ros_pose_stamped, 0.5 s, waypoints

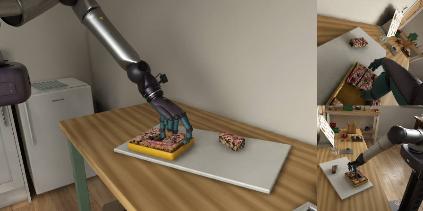R 533 -103 56, 0 0 -100, 39 -92 0, 70, tips 15 4 125, 23 89 125, 6 89 125, -10 41 59, -22 41 53. Camera 72 -752 386, 51 82 -27, 84 -55 -6
pose: {position: {x: 0.5334, y: -0.1033, z: 0.0563}, orientation: {x: -0.980, y: -0.200, z: 0.001, w: 0.002}}
gripper: {position: 0.0703}
thumb: {thumb_x: 0.0153, thumb_y: 0.0041, thumb_z: 0.1247}
index: {index_x: 0.0235, index_y: 0.0894, index_z: 0.1254}
middle: {middle_x: 0.0065, middle_y: 0.0893, middle_z: 0.1252}
ring: {ring_x: -0.0101, ring_y: 0.0413, ring_z: 0.0589}
little: {little_x: -0.0222, little_y: 0.0411, little_z: 0.0528}

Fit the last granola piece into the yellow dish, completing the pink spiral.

pose: {position: {x: 0.5479, y: -0.1119, z: 0.0858}, orientation: {x: -0.966, y: -0.257, z: 0.001, w: 0.001}}
thumb: {thumb_x: 0.0154, thumb_y: 0.0047, thumb_z: 0.1247}
index: {index_x: 0.0235, index_y: 0.0896, index_z: 0.1254}
middle: {middle_x: 0.0065, middle_y: 0.0895, middle_z: 0.1252}
ring: {ring_x: -0.0100, ring_y: 0.0406, ring_z: 0.0653}
little: {little_x: -0.0208, little_y: 0.0383, little_z: 0.0581}
